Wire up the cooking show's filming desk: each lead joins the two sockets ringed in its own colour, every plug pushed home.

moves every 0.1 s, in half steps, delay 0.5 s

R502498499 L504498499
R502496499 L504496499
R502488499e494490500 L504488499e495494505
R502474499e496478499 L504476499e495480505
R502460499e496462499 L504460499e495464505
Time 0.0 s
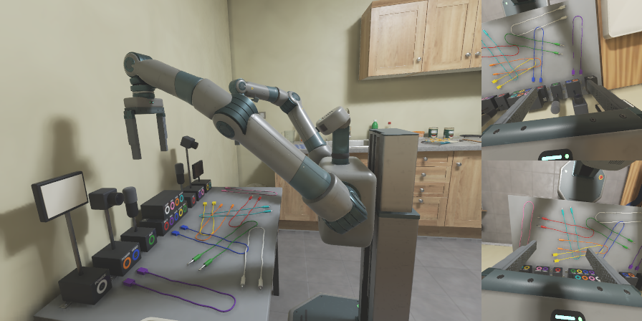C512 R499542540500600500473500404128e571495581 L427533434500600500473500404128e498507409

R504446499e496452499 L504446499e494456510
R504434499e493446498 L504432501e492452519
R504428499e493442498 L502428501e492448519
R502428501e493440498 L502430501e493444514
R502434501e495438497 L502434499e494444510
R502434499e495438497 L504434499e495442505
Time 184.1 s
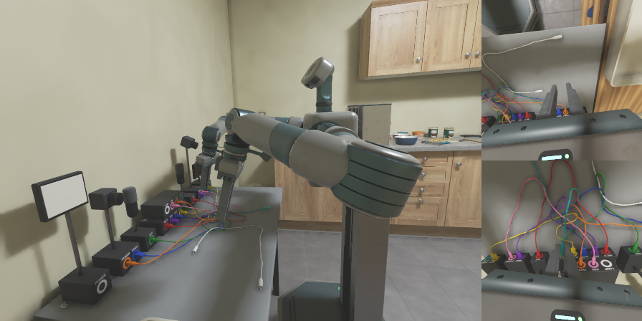C512 R445594519475596511464501407010e492519590 L483576403473596504483500401023e550531334

hold
hold
hold
hold
hold
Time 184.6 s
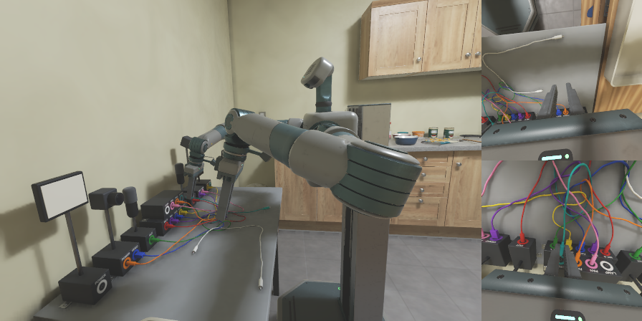C512 R431605521473596506478500402010e491526589 L482576403473596504483500401023e550531334

hold
hold
hold
R504496500
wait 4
R494498504500498500500
R486498504
R480498505
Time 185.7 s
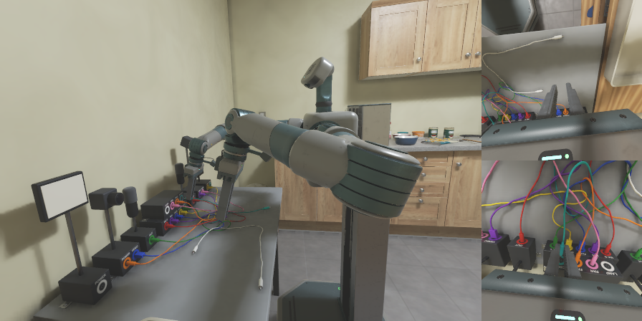C512 R431605521473596506478500402010e491526589 L482576403473596504483500401023e550531334

R476498505
R464498509498500502500
R456498512
R460496513
R468498511
R484496507
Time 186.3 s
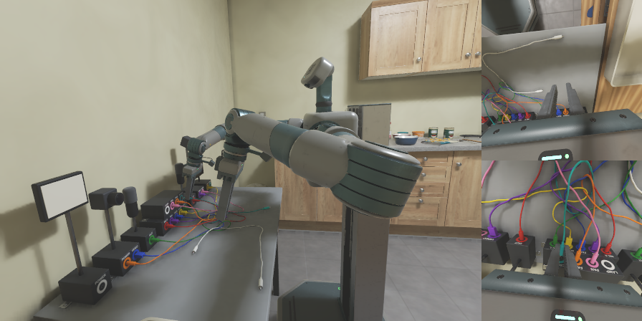C512 R428605521473596506479501402010e491526588 L482576403473596504483500401023e550531334

R492496504
R500496502
R504496502
R506496502
hold
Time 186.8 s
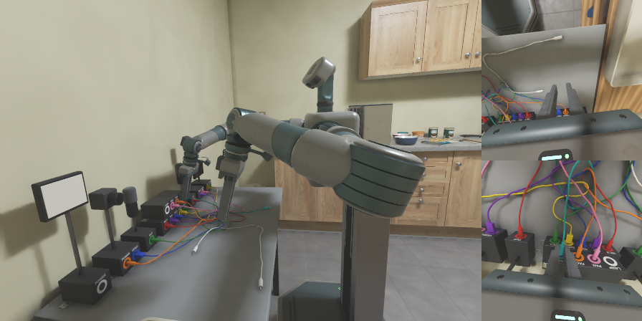C512 R426605522475597505479500402010e491527587 L483576403473596504483500401023e550531334

hold
hold
hold
R504496500500500500518
hold
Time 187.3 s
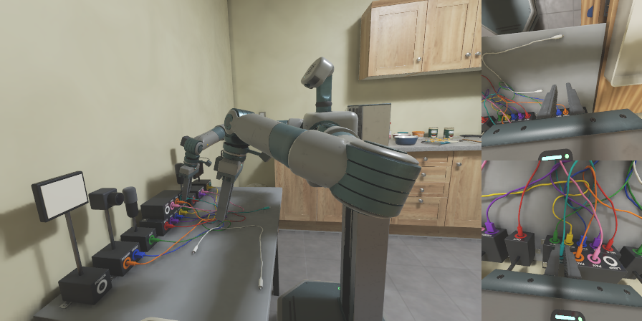C512 R425605522473596505479500402010e491527588 L482576403473596504483500401023e550531334

hold
R502498502
R504494502
R518468501500502500500
R540440499500508500500
R576424501500530500500e510442510
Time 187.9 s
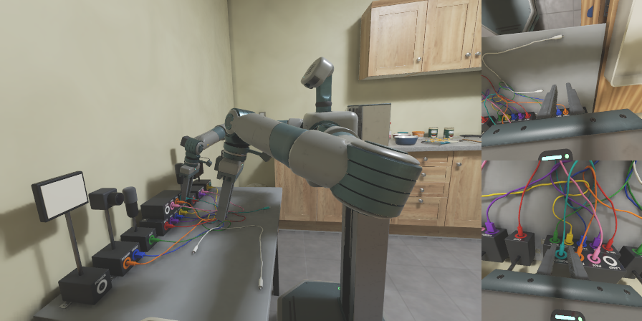C512 R426605522472596505479500402028e491526588 L483576403473596504483500401023e550531334

R608430502500556500500
R628452506500580500500
R636476509500594498500
R636492511500602498500
R634500511500606498500
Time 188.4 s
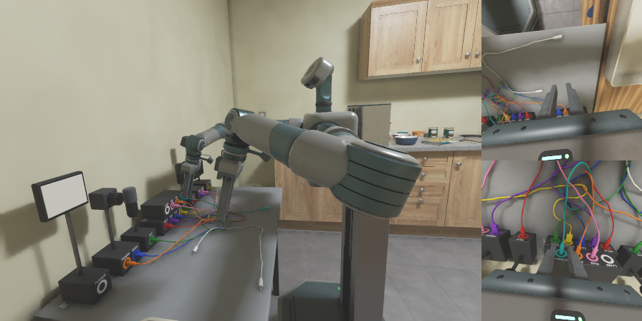C512 R430598521473596506475499403028e492522590 L482576403473596504483500401023e550531334

R632502513500608498500
R630504512500610498500e496494486
R630506512500610498500
R628506510500612498500
R628506510500610498500
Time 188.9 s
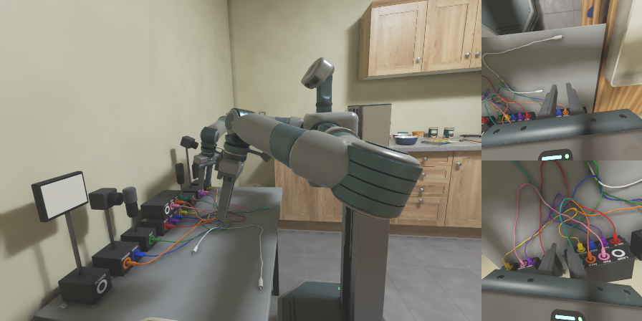C512 R455593522481596520425499433028e493515589 L482576403473596504483500401023e550531334

R628504510500610498500
R628504510500610498500
R630506510500610498500e511502530
R632512511500610498500e515502541
R634520513500608498500e518506549
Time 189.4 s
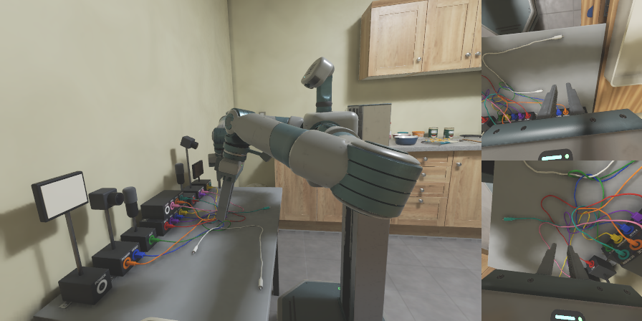C512 R479594524499596527400499500028e493514589 L482576403473596504483500401023e550531334

R628540512500604498500e518520557
R618560514498596498500
R592574513498574498500
R566576510498548498500
R538554507500526498500
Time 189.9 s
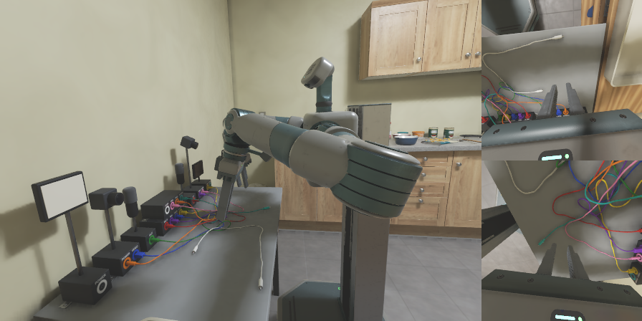C512 R504596526517596521426499567028e495514595 L482576403473596504483500401023e550531334

R520530503
hold
hold
hold
hold
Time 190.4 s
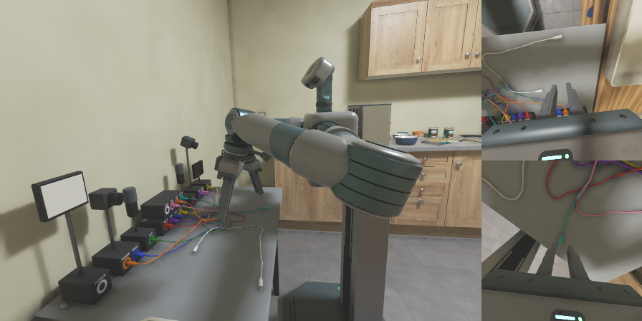C512 R520608528525596510464500593028e497523603 L482576403473596504483500401023e550531334

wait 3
R508528506
R516556509500502500500
R522576511
R524578511
R522568509
R518556507e500542500
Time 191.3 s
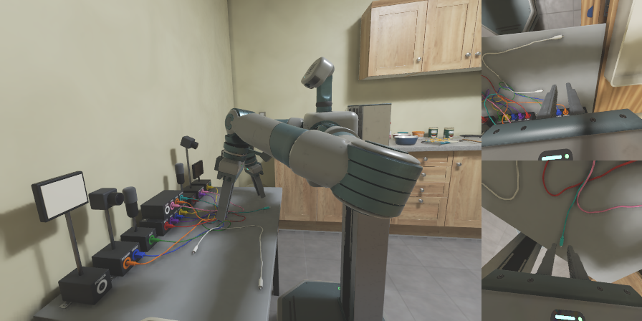C512 R521610528526596510466500594028e497524604 L482576403473596504483500401023e550531334

R514540504e500528502
R510528504e500518500
Re500510500
R504508502
hold
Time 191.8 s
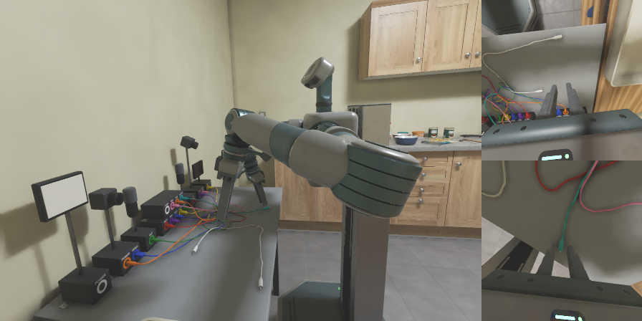C512 R525623530526596510467500594028e497535604 L482576403473596504483500401023e550531334

hold
hold
R502498500498500500472
hold
hold
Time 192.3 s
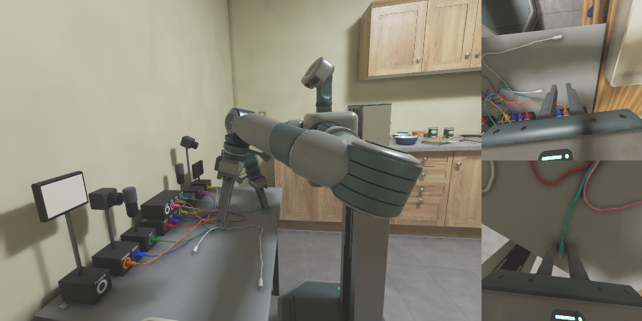C512 R526628530526596510467500594028e497538604 L482576403473596504483500401023e550531334

hold
hold
R502498502
R502492502
R502462502500498502500
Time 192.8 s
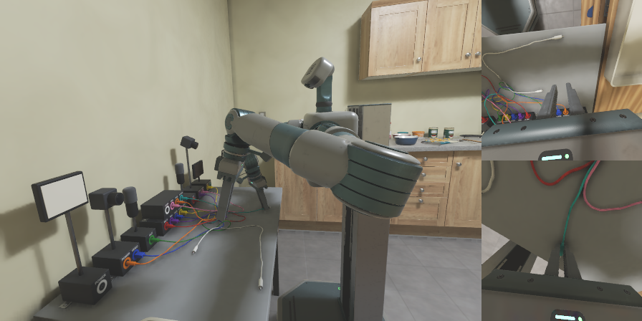C512 R526628530526596509467500594010e497538604 L482576403473596504483500401023e550531334

R502422502500490502500
R500378502500472500500
R498348504502452500500e497380482
R487340520502434498500e506372488
R472348543502422500500e522380509
R451384578502414498500e538418545
R430424608502410498500e551454578
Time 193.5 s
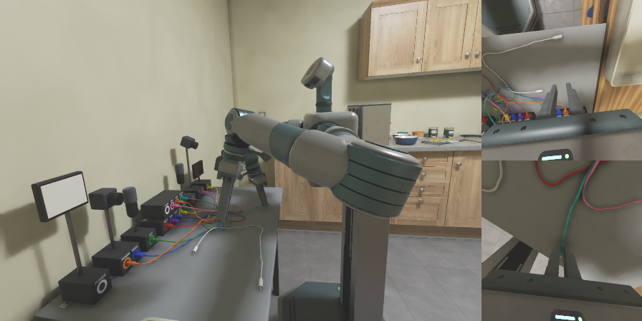C512 R526619530525596510463500593010e497531604 L482576403473596504483500401023e550531334

R416464627502408498500
R407490635502406500500
R407504637502404500500
R407510637502404502500
R407510637502402502500e588526605
